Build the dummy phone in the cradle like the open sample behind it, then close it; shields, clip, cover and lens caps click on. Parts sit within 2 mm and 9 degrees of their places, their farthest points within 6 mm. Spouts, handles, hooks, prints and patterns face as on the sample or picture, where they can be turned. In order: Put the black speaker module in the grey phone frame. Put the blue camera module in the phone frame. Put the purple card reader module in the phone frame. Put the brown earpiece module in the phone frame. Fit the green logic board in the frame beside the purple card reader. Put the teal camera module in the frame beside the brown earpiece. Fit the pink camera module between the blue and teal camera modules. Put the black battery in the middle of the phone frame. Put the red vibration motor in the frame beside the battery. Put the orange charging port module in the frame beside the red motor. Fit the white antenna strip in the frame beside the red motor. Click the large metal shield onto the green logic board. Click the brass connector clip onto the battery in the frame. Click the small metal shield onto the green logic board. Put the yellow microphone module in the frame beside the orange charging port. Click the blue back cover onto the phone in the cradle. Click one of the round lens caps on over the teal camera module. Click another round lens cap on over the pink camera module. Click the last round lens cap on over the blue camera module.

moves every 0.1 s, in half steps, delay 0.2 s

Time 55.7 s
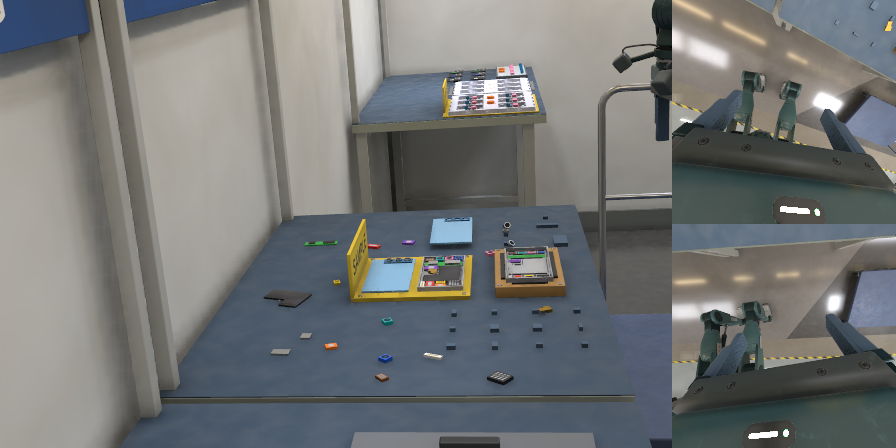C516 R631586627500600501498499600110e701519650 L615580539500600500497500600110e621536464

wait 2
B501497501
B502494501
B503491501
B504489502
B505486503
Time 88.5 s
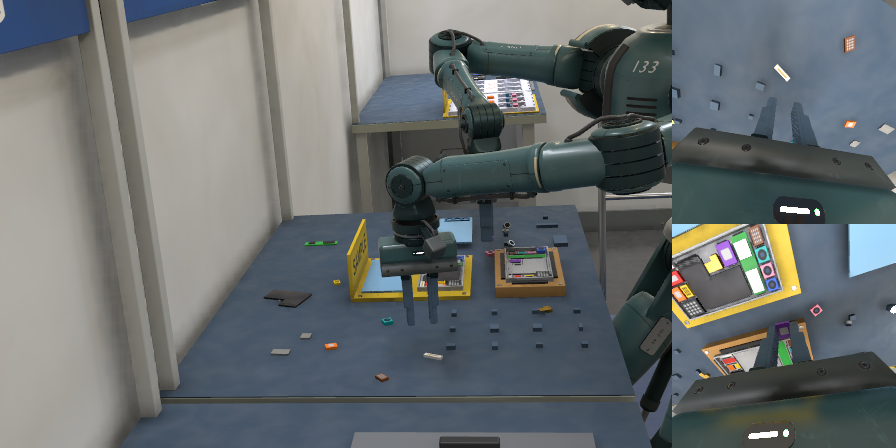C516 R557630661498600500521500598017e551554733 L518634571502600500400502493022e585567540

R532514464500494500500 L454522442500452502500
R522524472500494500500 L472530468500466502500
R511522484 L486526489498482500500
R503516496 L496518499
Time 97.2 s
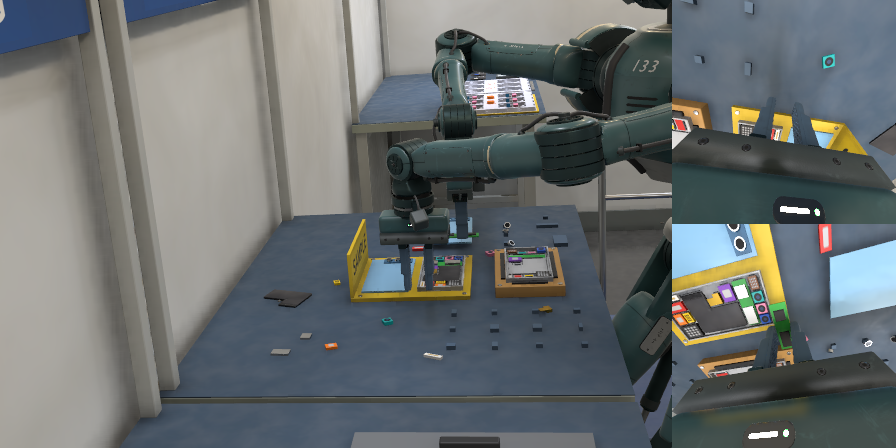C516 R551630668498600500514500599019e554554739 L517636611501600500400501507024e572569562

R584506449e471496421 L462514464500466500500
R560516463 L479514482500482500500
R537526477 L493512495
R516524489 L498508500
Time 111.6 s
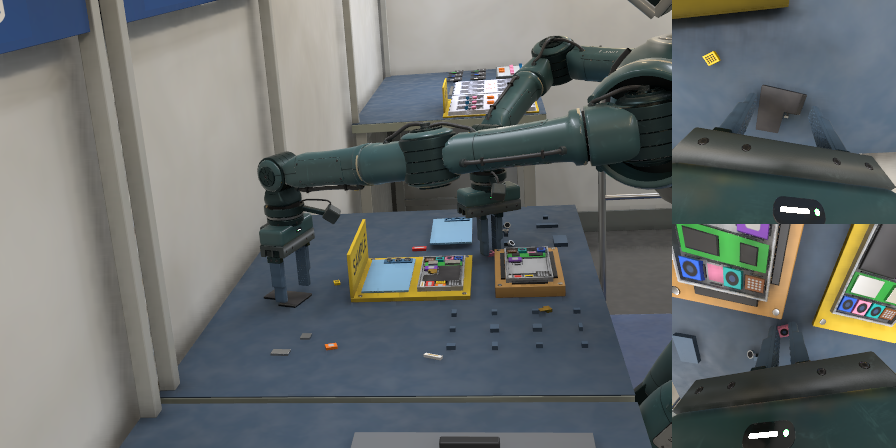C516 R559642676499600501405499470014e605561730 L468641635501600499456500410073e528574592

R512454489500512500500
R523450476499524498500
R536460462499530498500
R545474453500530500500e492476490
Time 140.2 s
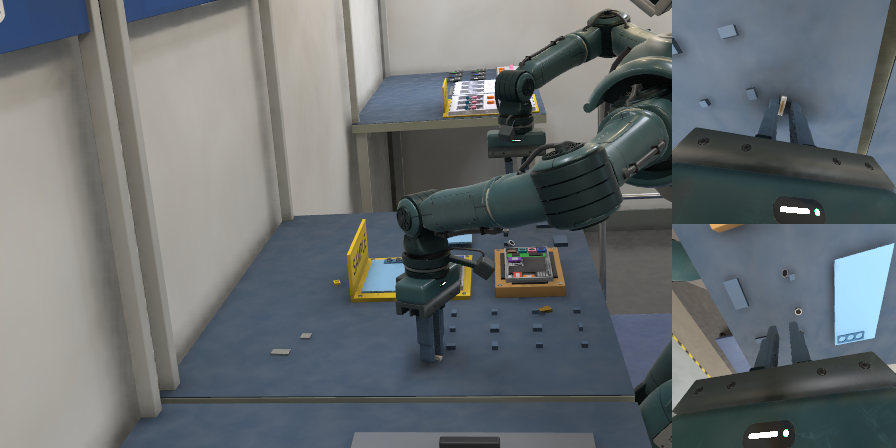C516 R578621702499600501401499515016e637552746 L521644564500600498445498416015e561566506

L500500500500500500497
hold
hold
L502486504500500500506
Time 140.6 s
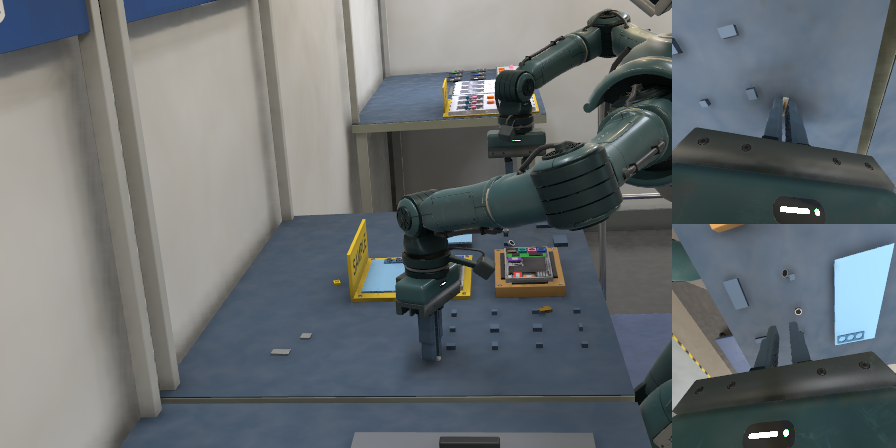C516 R578621702499600501401499515016e637552746 L521644564500600498445498416006e561566506

L506472511500502500500
L519468531500514500500
L536472553500530500500
L549476578500540500500
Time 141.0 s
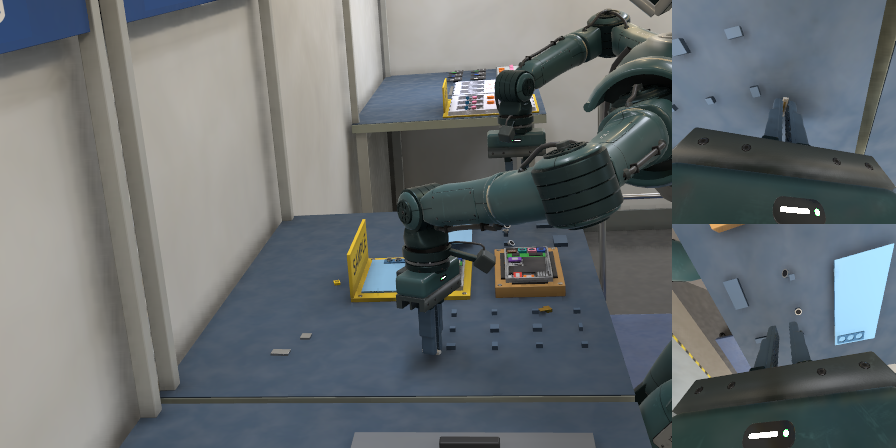C516 R578621702499600501401499515016e637552746 L522640566500600498444498417006e561566506

L557482592502544499500
L562488596502546499500
L562490596499546498500e426518570
L561490594499546498500e424512582
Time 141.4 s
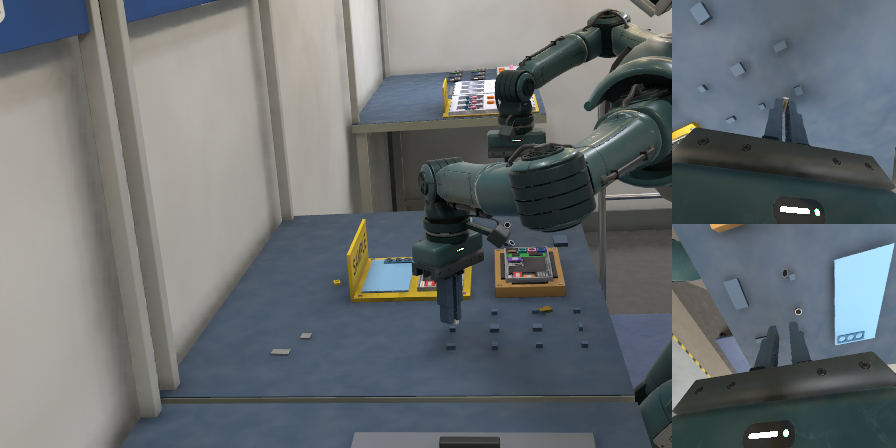C516 R578621702499600501401499515016e637552746 L532635582499600498424498435006e554568511

L561490594501546497500
L562490596502546499500
L559490595502546499500
L557494592502546499500
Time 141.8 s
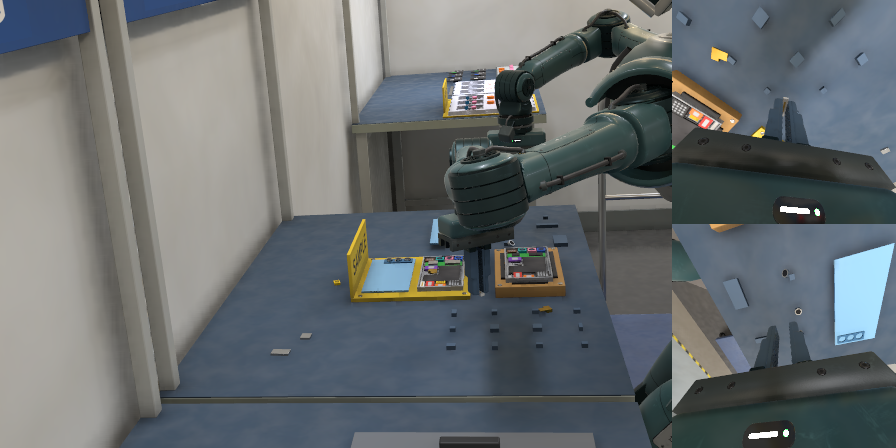C516 R578621702499600501401499515016e637552746 L545633603500600498406499465006e538571529

L553502585500546500500
L539514563500540500500
L523524538501532497500
L510522518502518499500e497506520
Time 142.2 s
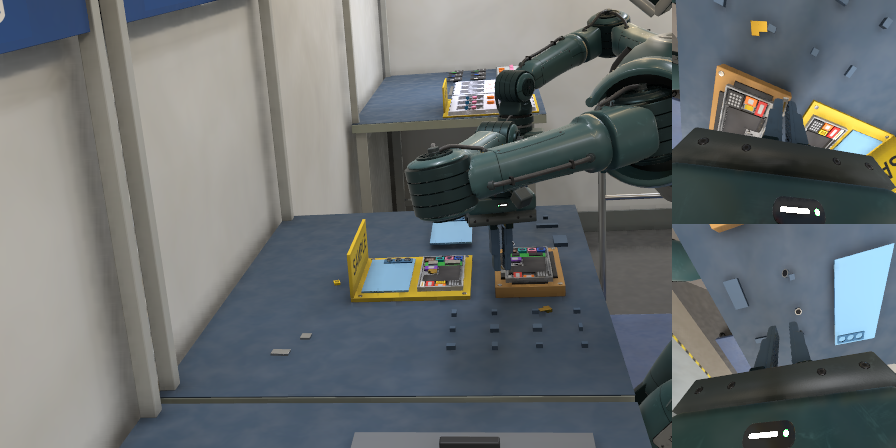C516 R578621702499600501401499515016e637552746 L558632623499600499400499500006e527575555

L503514505
L500506500
hold
hold
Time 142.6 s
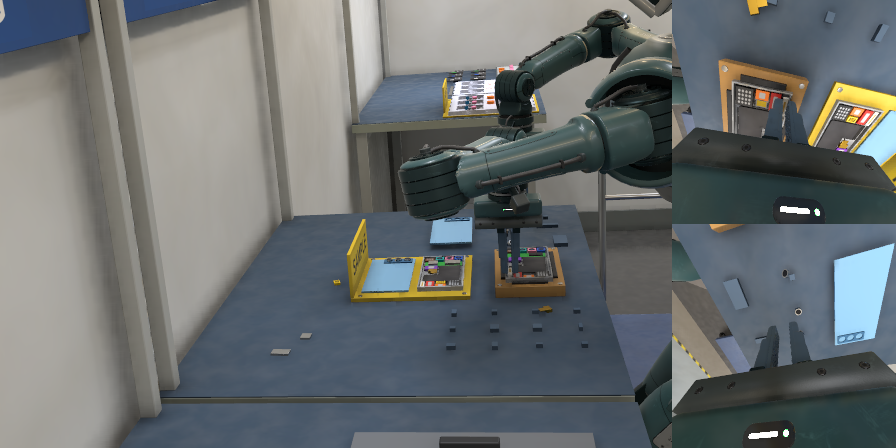C516 R578622702499600501401499515016e637552746 L561636629500600499401500515006e526577562

L500500500
hold
L500502500
L498502501
L498504501
L500502500500502500510
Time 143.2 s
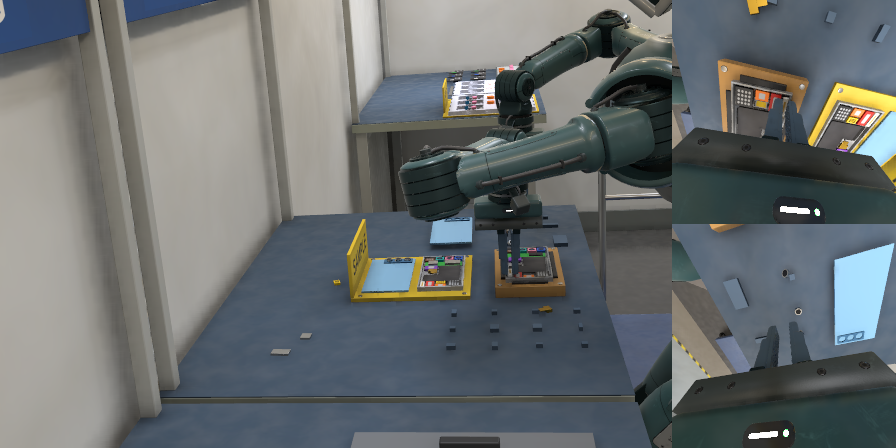C516 R578621702499600501401499515016e637552746 L561637629500600499401500515006e526578562

L500502500500502500505
L500500500500500500500
hold
hold
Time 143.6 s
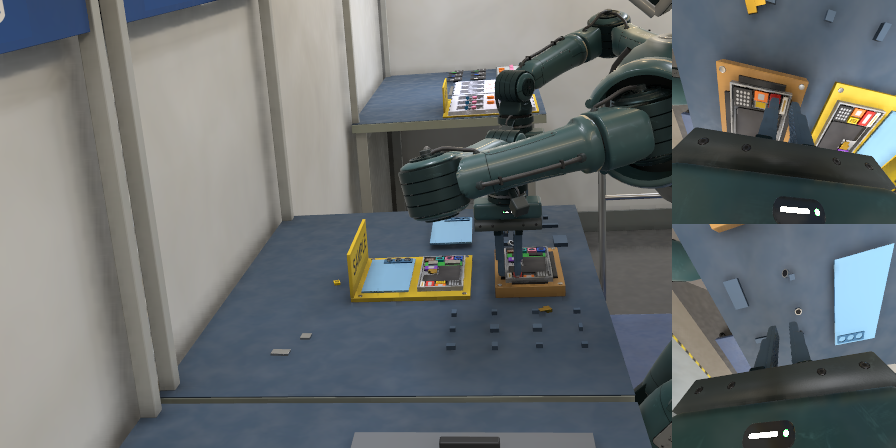C516 R578621702499600501401499515016e637552746 L561637629500600499401500515012e526578562

hold
L500490500
L496480497500498500500
L475480488500484500500
L453488476500470500514
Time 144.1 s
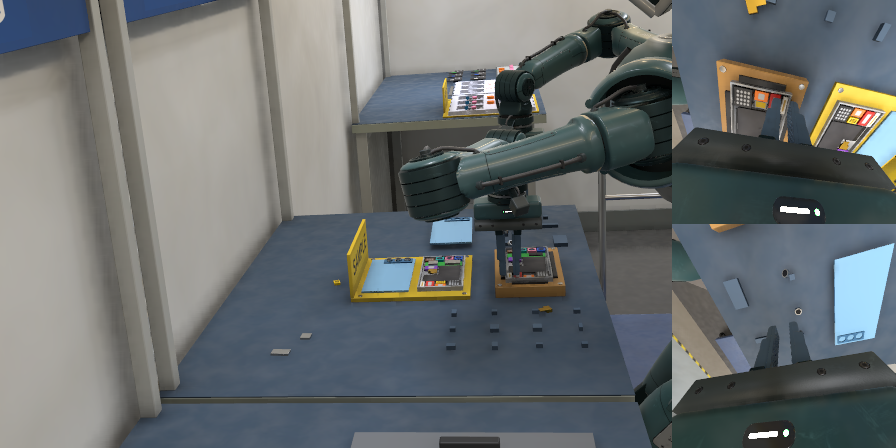C516 R578621702499600501401499515016e637552746 L561636629500600499401500515011e526577562

L428496464500460500500
L410500456500456500500
L394504448500454500500
L387506443500454500500
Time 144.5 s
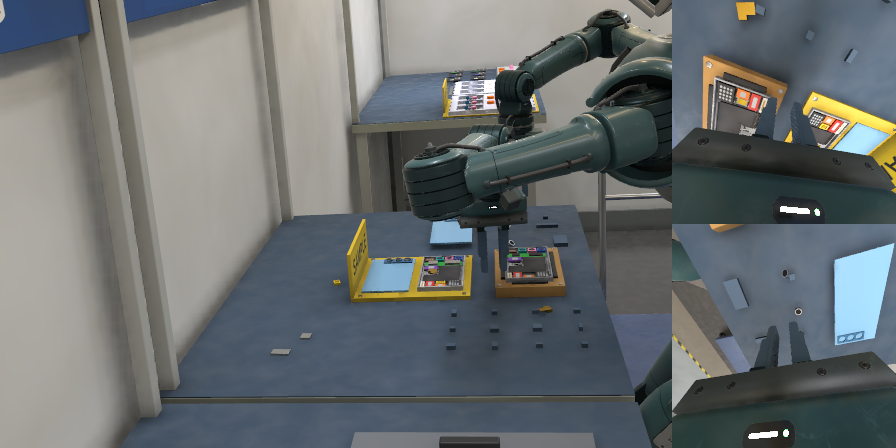C516 R578621702499600501401499515016e637552746 L548633623500600499400500491025e529574548

L384504442500454500500
L383504443500454500500e520484457
L383504443500454500500
L383504443499454503500
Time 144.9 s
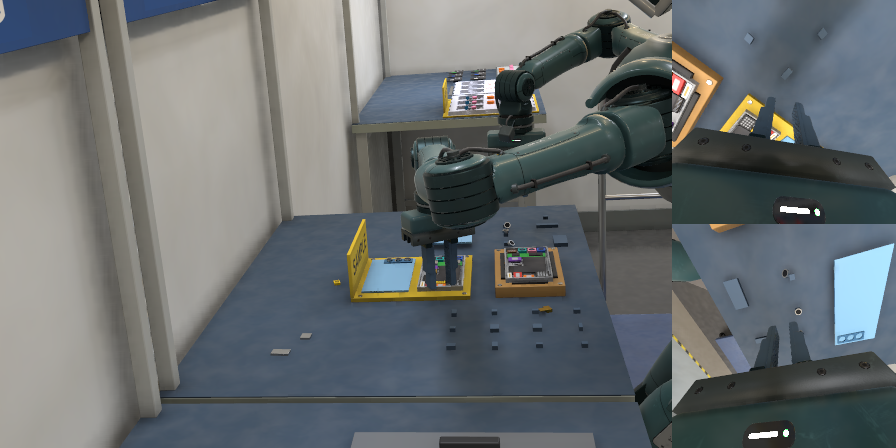C516 R578621702499600501401499515016e637552746 L527634611501600499408500461025e533573537

L382506442499454503500
L382506442500454500500
L382506442500454500500
L383506445498454501500
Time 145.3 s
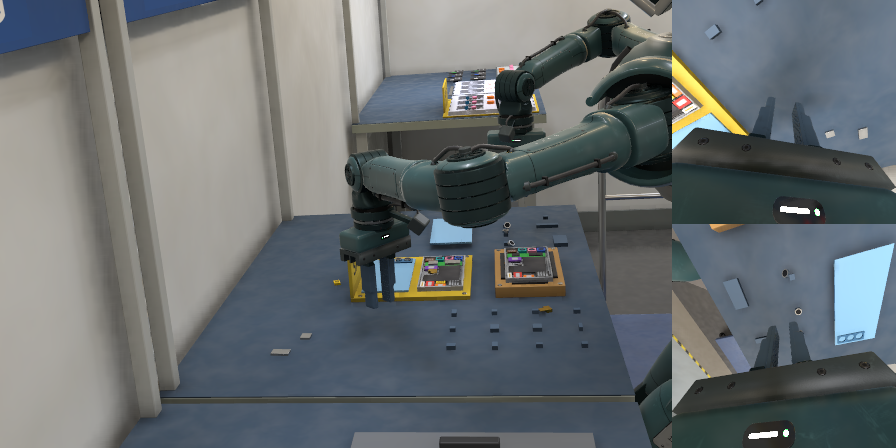C516 R578621702499600501401499515016e637552746 L498636596501600499430500428025e536572533

L393508449499454503500
L405510456499456503500
L430512468498460501500
L453514480498468501500
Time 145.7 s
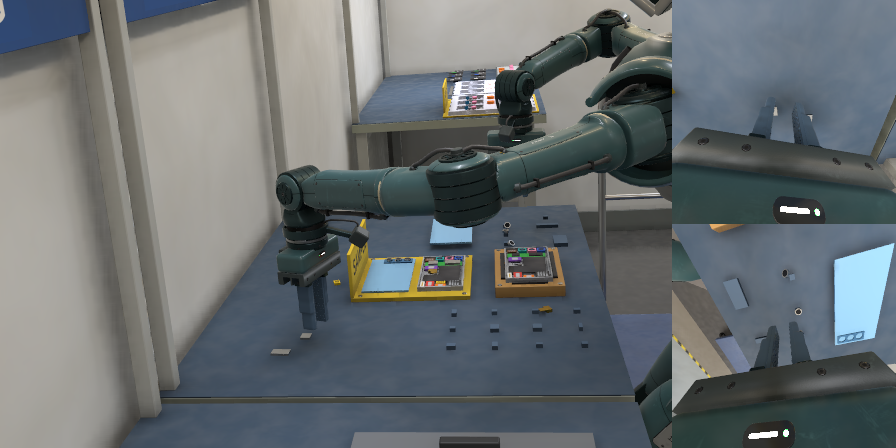C516 R578621702499600501401499515016e637552746 L476637585502600500456500410025e533573537

L475516491499482503500
L490514499501494502500
hold
L499502503
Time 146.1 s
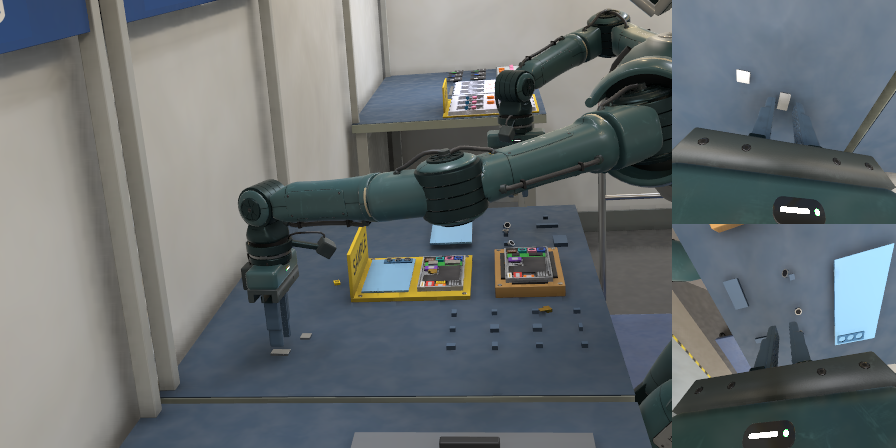C516 R578621702499600501401499515016e637552746 L465640580501600499478500402025e530575545

hold
hold
L501512502
L501522502500502500500
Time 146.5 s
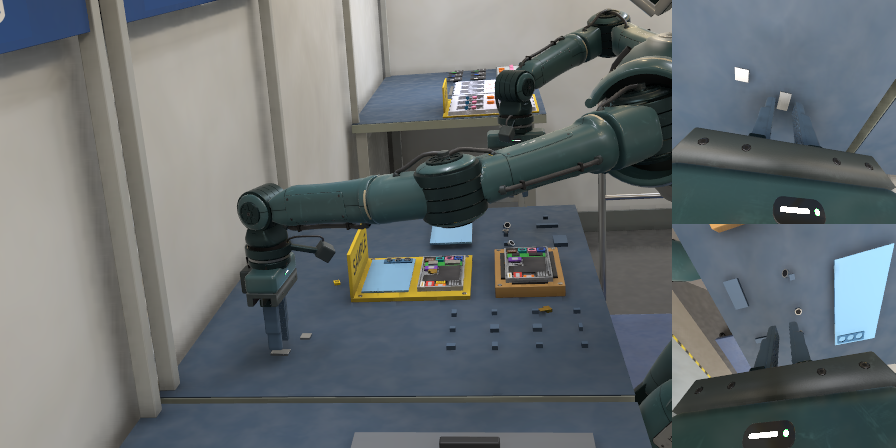C516 R578621702499600501401499515016e637552746 L465641580501600500478500402025e530575545

L500520500
L500510500
hold
hold
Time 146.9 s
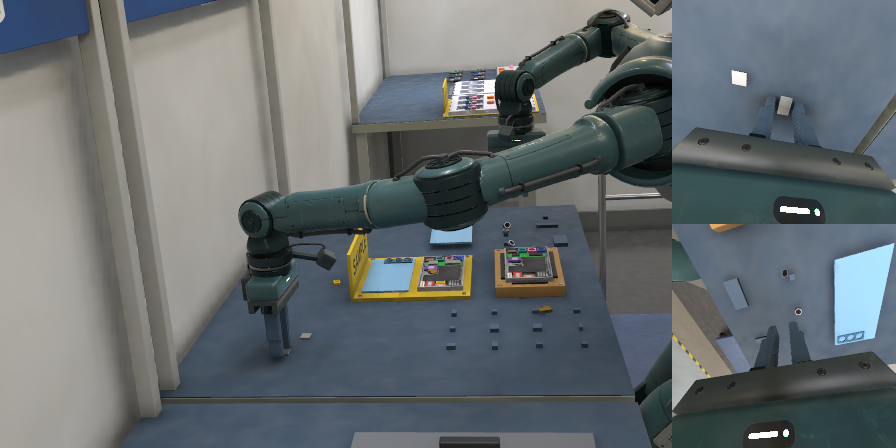C516 R578621702499600501401499515016e637552746 L465644580501600500477500403025e530576545

L500500500500500500487
hold
hold
hold
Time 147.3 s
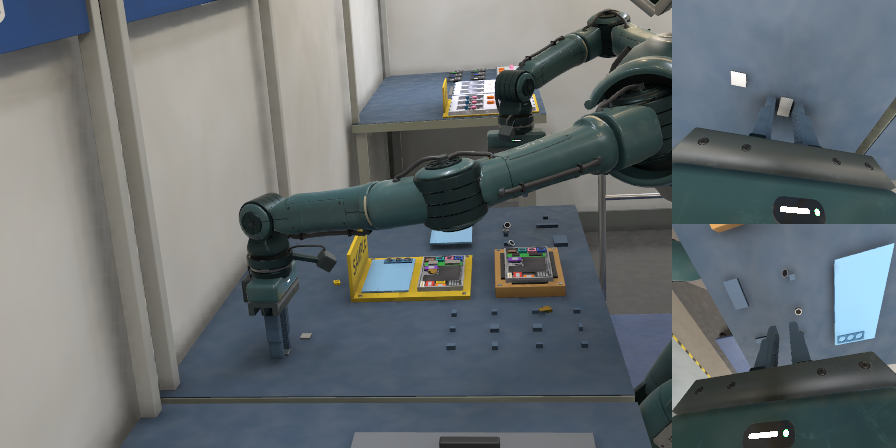C516 R578621702499600501401499515016e637552746 L465645580501600500477500403016e530576546

hold
L500500500500500500495
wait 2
L503486501
L510472506500502500500
L532468521500516500500
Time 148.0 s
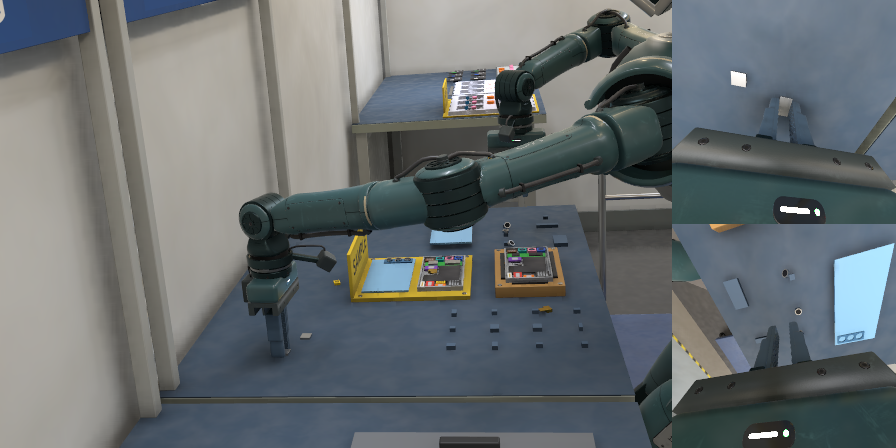C516 R578621702499600501401499515016e637552746 L465644580501600500477500403015e530576545

L557472537500532500500
L576482547500548500500
L587490555500560500500e511488474
L594494560499568498500
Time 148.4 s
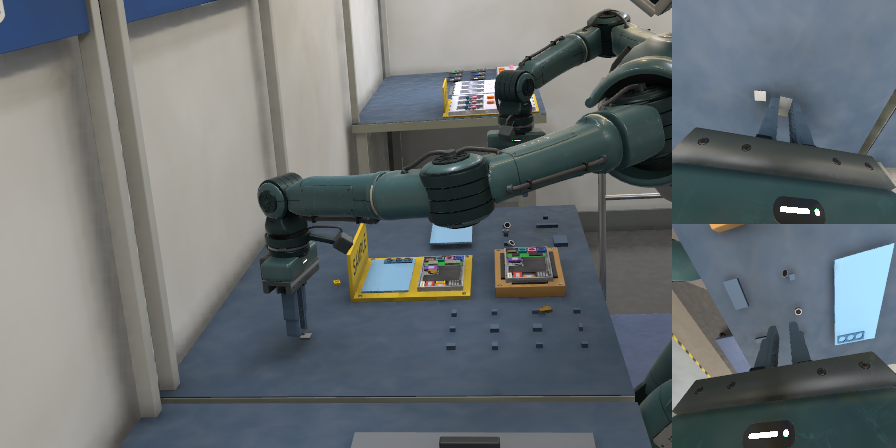C516 R578621702499600501401499515016e637552746 L476638588500600499456500410015e533573539

L595494562499574498500
L594496560502576499500
L593496561502576499500
L592496559500578500500
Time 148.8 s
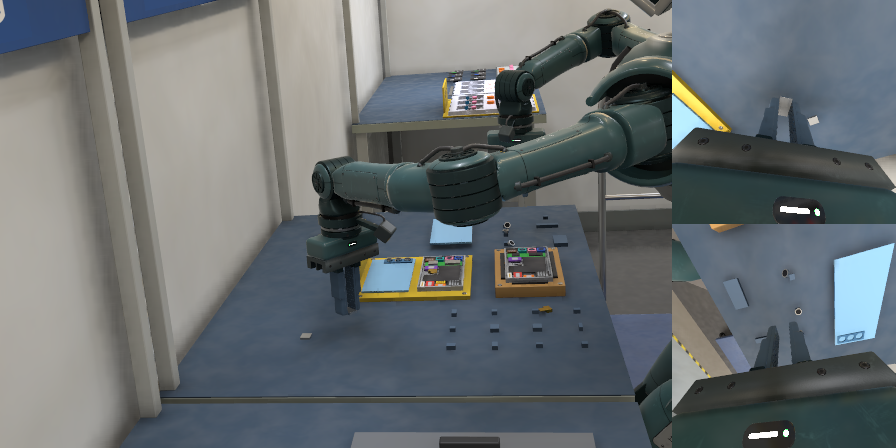C516 R578621702499600501401499515016e637552746 L494636599500600499420499440015e534572536

L593498561499578498500
L592498559499576498500
L592496559500576500500e483496539
L592496559502576499500
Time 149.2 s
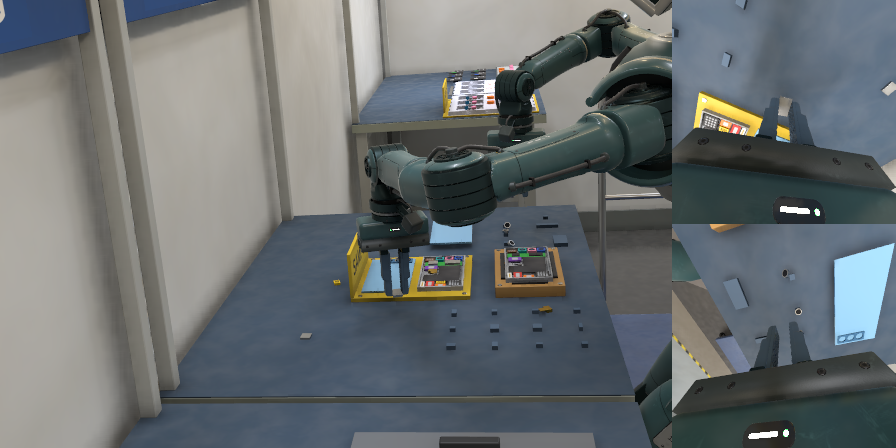C516 R578621702499600501401499515016e637552746 L516635614500600499400500502015e531573541

L592496559501576497500
L592496559499576498500
L592496559500574500500
L592496559500574500500
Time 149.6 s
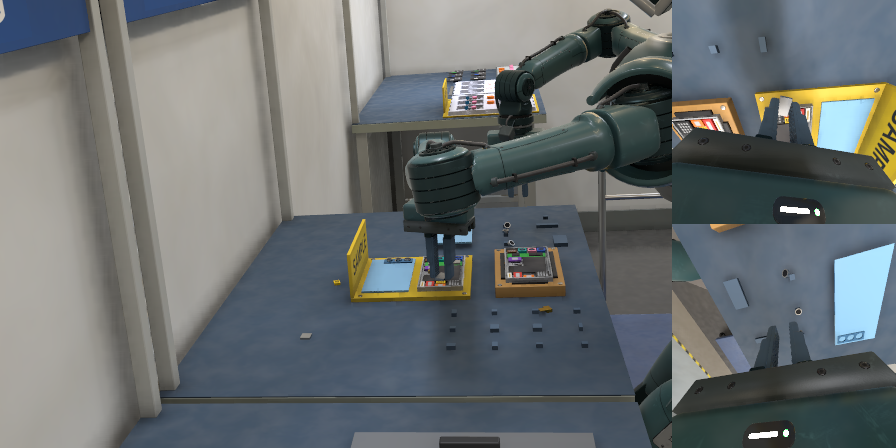C516 R578621702499600501401499515016e637552746 L534635626500600499414500551015e528573549

L590496560500576500500
L590496560500576500500
L589498559502574499500
L588500557502568499500
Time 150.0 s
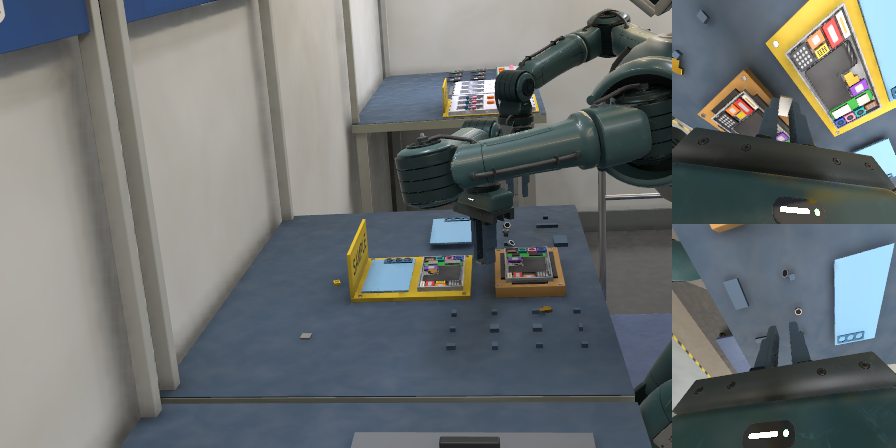C516 R578621702499600501401499515016e637552746 L554634639499600499456500590015e525574568

L582502553500560500500e517498598
L564506542500548500500
L544510531500534500500
L524512514502518499500
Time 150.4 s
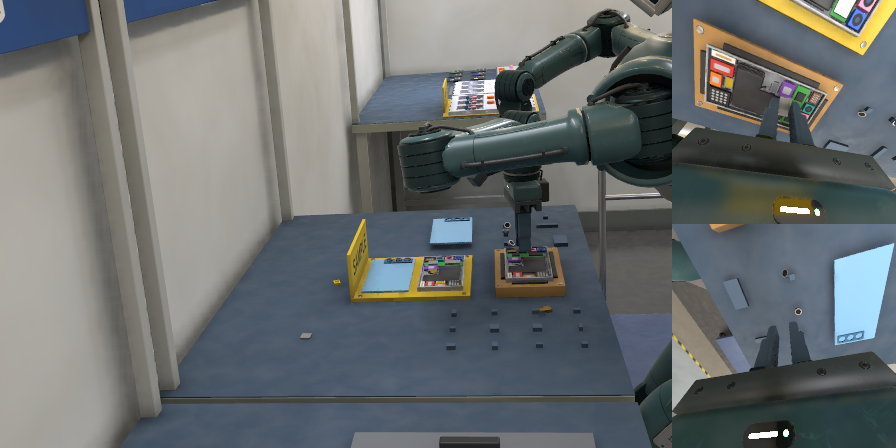C516 R578621702499600501401499515016e637551746 L574634653499600499508501600015e528575593

L507512505
hold
L500502500
hold
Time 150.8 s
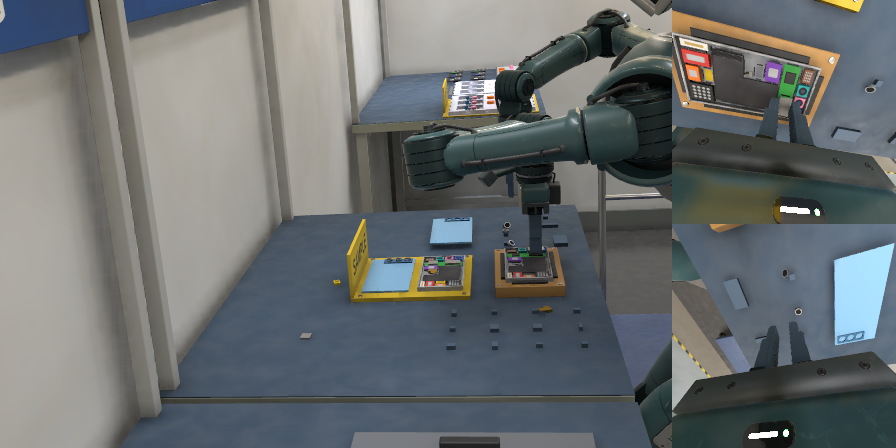C516 R578621702499600501401499515016e637552746 L577636655500600500516500599015e530576596

hold
L500502500
L500506500497500499500
hold
L500504500500500500510
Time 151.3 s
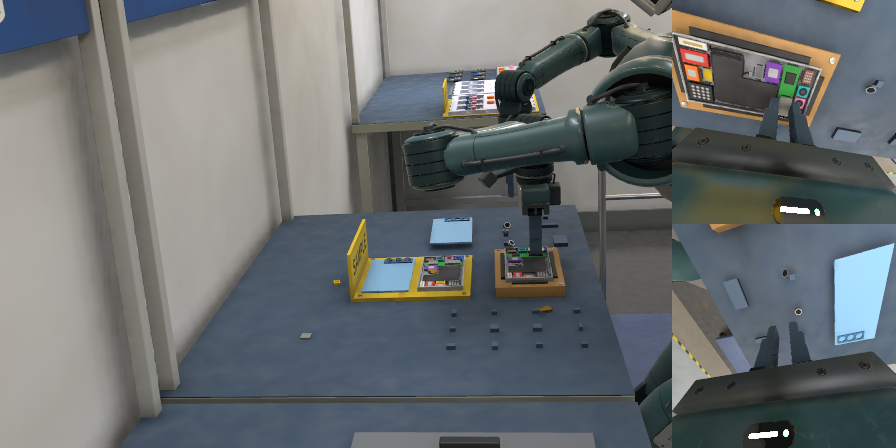C516 R578621702499600501401499515016e637552746 L577637655500600500516500599015e530576596

L500502500500500500505
L500500500500500500500
hold
hold
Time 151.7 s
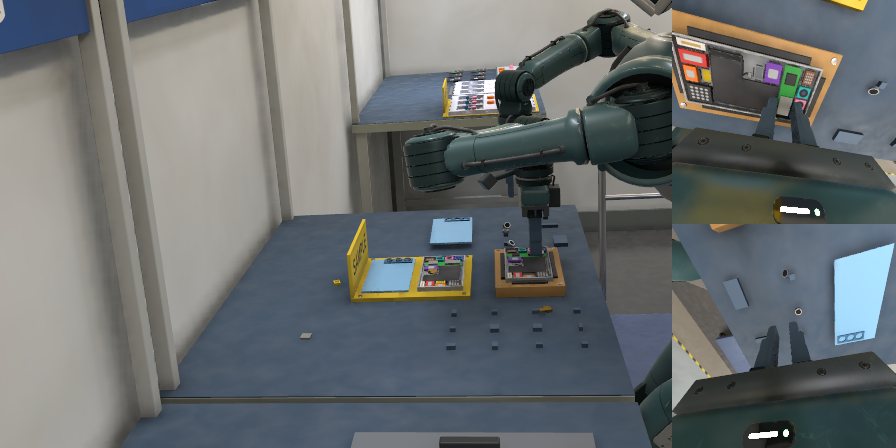C516 R578621702499600501401499515016e637552746 L577637655500600499516501599020e530577597

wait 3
L499490498
L499482498500500500479
L500490500
L500502500
L500510500
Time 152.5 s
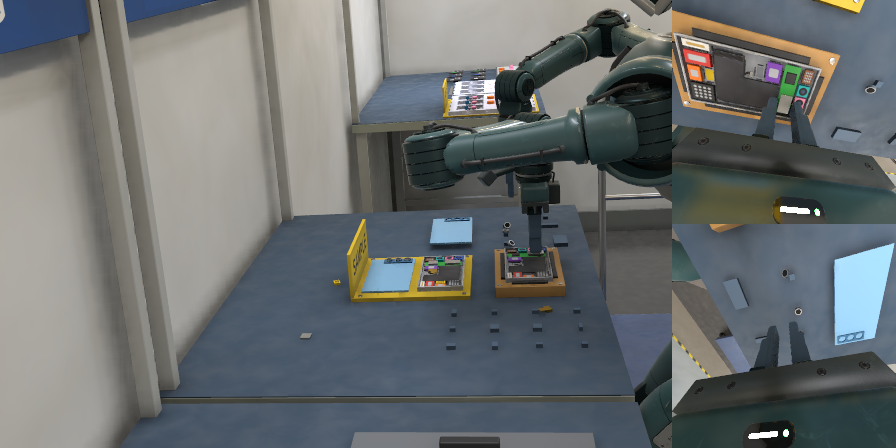C516 R578621702499600501401499515016e637552746 L577635655500600499516501599013e529575596

L500516500
L500524500
L500530500
L500530500
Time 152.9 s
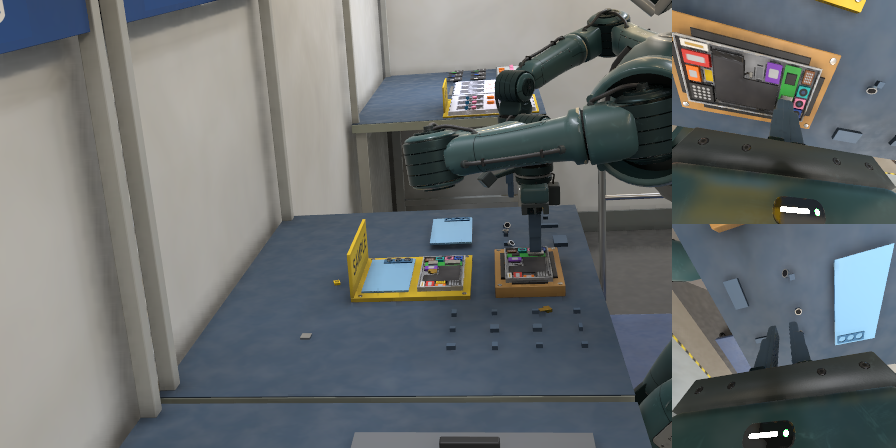C516 R578621702499600501401499515016e637552746 L577637655500600499515501599000e530576596

hold
hold
hold
L500504500
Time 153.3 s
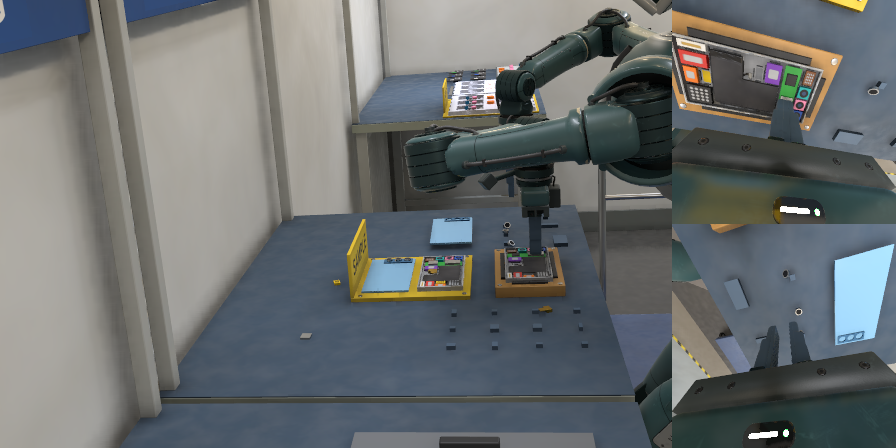C516 R578621701499600502401499515016e637551746 L577638655499600500516500599000e530577596

L500480496499498498500
L500466479501494493500
L498464455499488485525
L494480430499484482500
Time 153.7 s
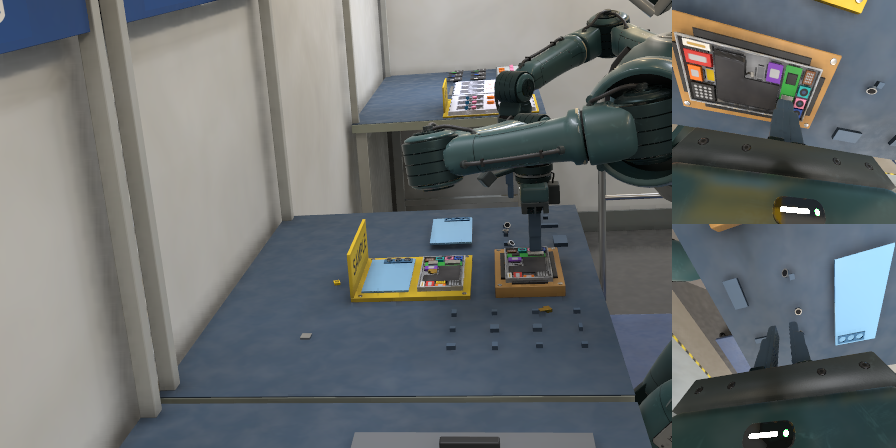C516 R578622702499600501401499515016e637552746 L577635654501600499515501599000e529576596

L492494411499482482500
L491502400498482480500
L491504400498484480500
L492506402499484482500
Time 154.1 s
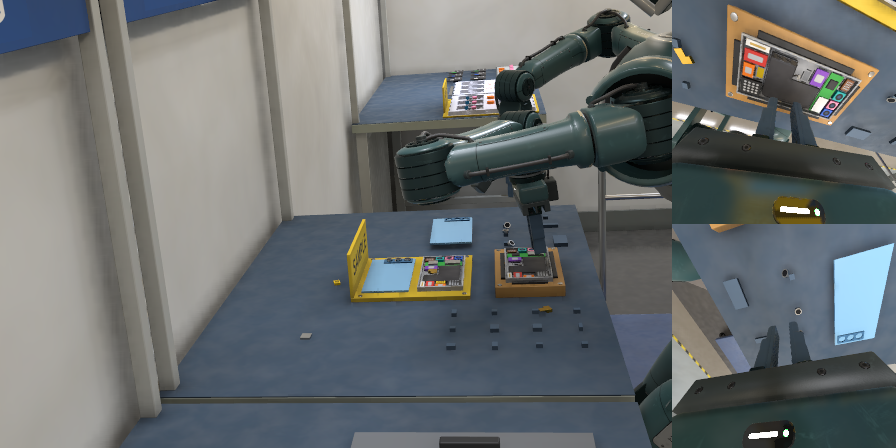C516 R578621702499600501401499515016e637552746 L576631637514599500502500600024e526576578

L490506403499484482500
L491510405501484481500
L492516411501484481500
L493524433502482483500
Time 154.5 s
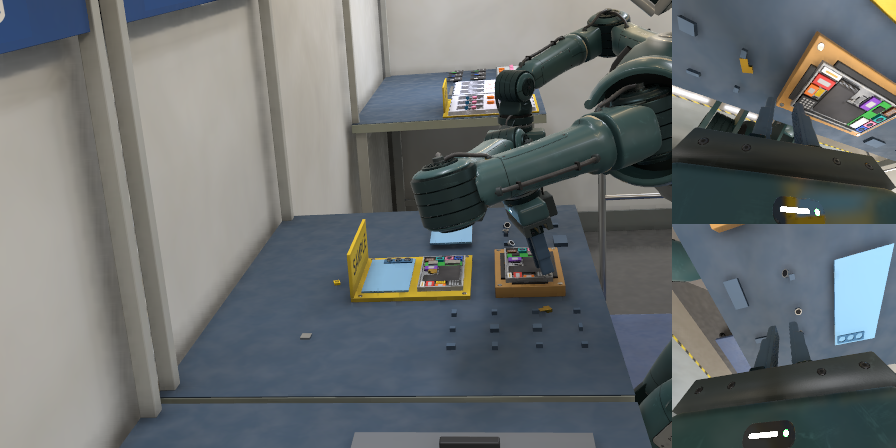C516 R578621702499600501401499515016e637552746 L573633613530595504488500599025e533577539

L497528461503484485500
L498524483501490490500
L500516496
L500508500
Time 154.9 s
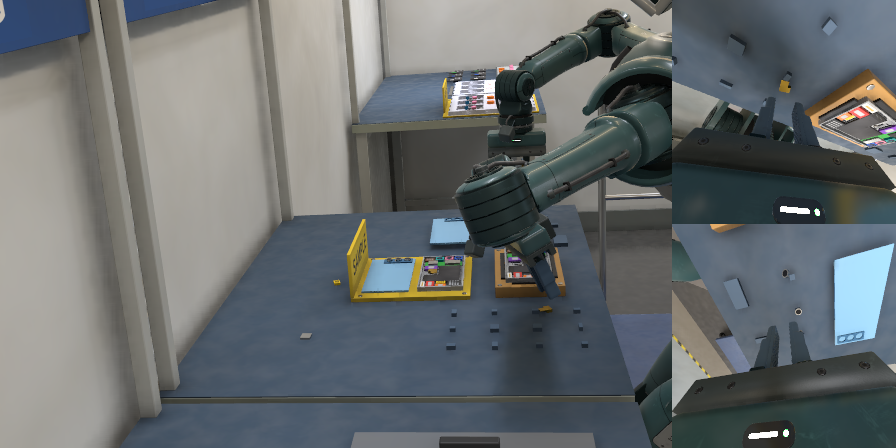C516 R578621702499600501401499515016e637552746 L572638602539591509478500597025e543576523

hold
hold
L498512501
L498524501
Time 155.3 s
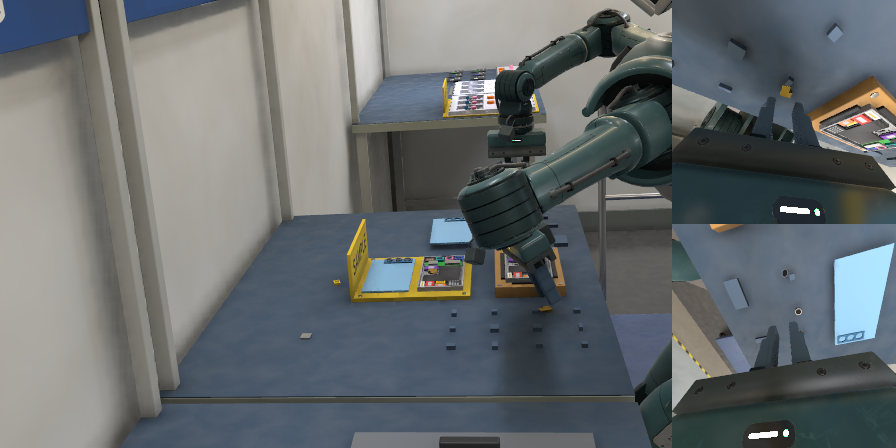C516 R578621702499600501401499515016e637551746 L573639602539591509477500597025e543576523

L500520500
L500510500
hold
hold
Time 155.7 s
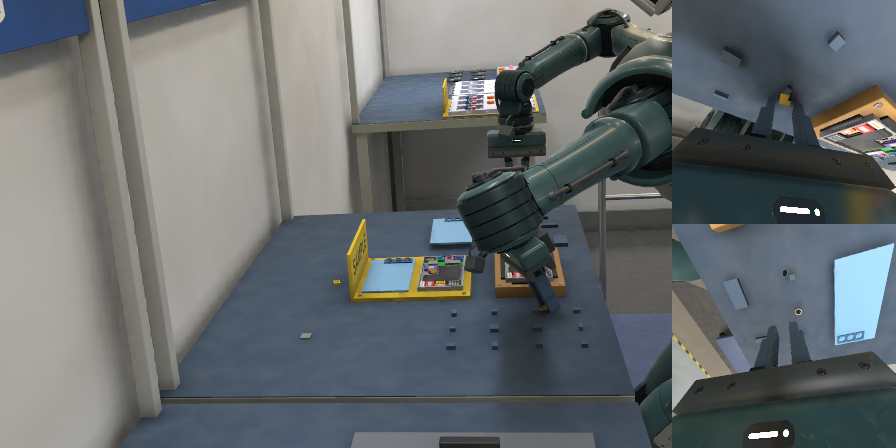C516 R578621702499600501401499515016e637551746 L572643602539592509478500597025e542577524

L500500500500500500487
hold
hold
hold
hold
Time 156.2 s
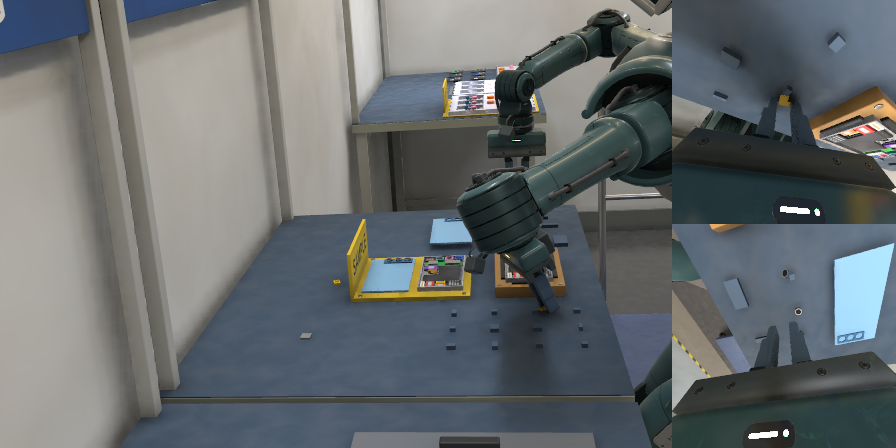C516 R578621702499600501401499515016e637551746 L572643602539592509478500597015e542578524

L500500500500500500496
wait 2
L500488500
L501476502500498500500
L499466519500484500500
L497462540499468498500
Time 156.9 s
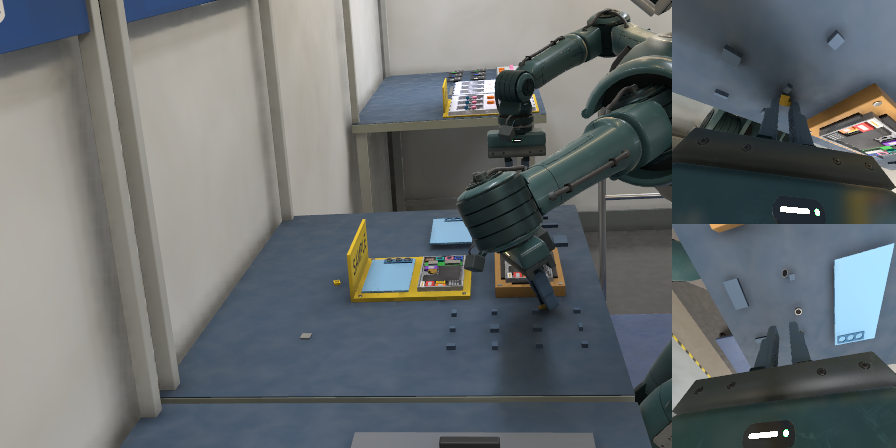C516 R578621702499600501401499515016e637551746 L572641603539592509477500597015e542577524

L493464563499454498500e474492532
L493470579500444500500
L492474586500440500500
L491478587500438500500
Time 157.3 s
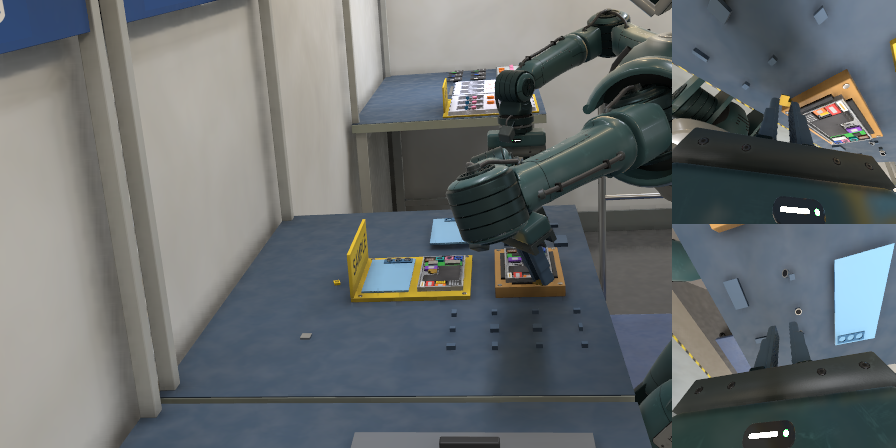C516 R578622702499600501401499515016e637552746 L571634613536592519452501588015e539576527

L488480586501438502500
L490484585503438501500
L489492584502438499500
L489506579500440500500
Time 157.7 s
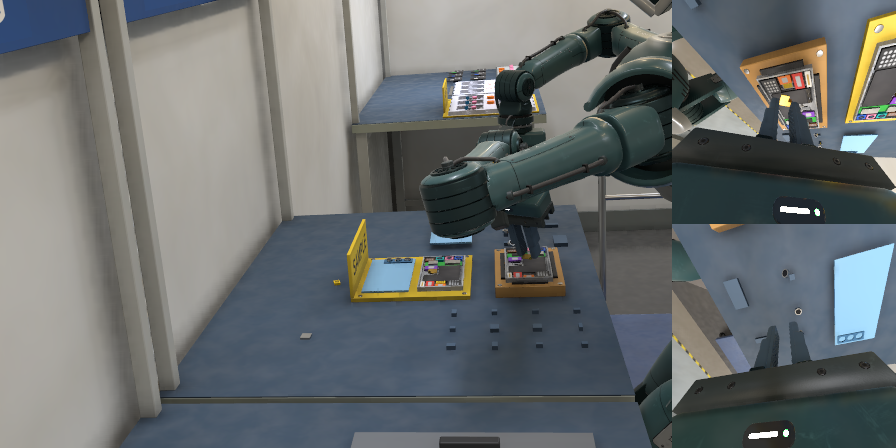C516 R578621702499600501401499515016e637552746 L569629632522592532418500557015e532577541

L491524555500450500500
L495536528502464499500
L496530509502480499500e502514508
L498518501e501504502
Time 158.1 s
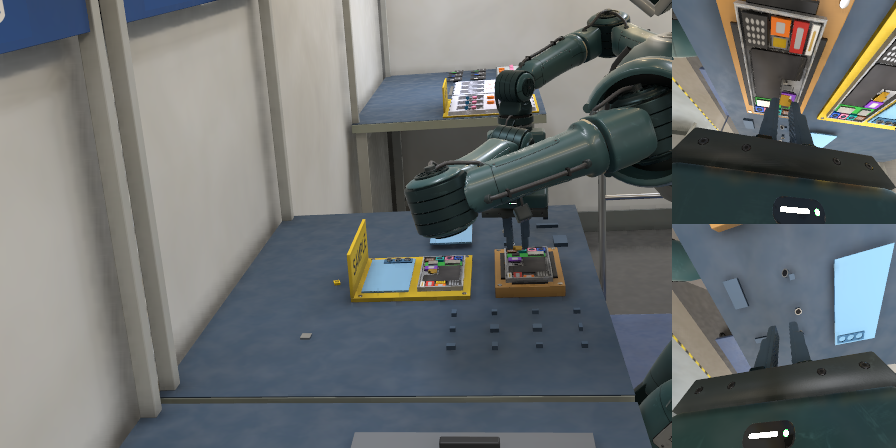C516 R578622702499600501401499515016e637552746 L567632647508592539402500520015e528582558

L499508498
hold
L500500500
hold
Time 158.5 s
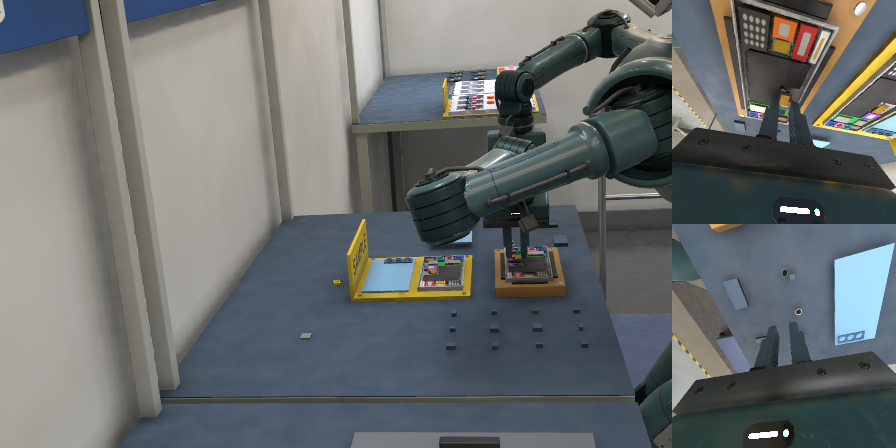C516 R578621702499600501401499515016e637552746 L567635647506591540401500515015e528585559

L500502500
L500506500
L502510499
L502508499
L502506499498498501510
L500502500498498501504
